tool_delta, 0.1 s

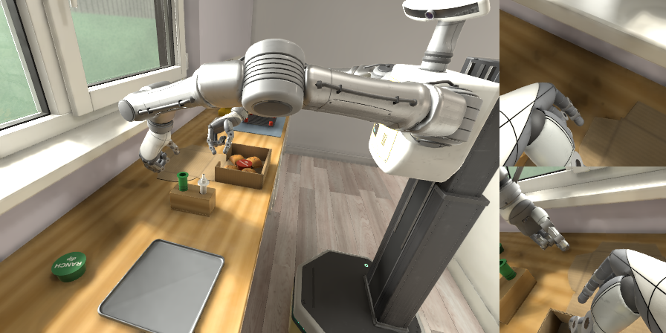R -76 379 792, 6 71 -70, -98 18 10, 10, tips 15 31 134, 16 69 135, 7 47 80, -11 44 71. L -237 389 713, 24 75 61, 61 -61 51, 42, tips 12 -11 134, 16 -90 136, 7 -47 80, -11 -43 71. Base. Camera 468, 4 48 88, 100 -7 0

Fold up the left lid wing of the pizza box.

R495501509500500500501t500500500i500500500m500500499r500500500 L498494506500500500492t501494500i500508500m500500500r500500500 B500500500
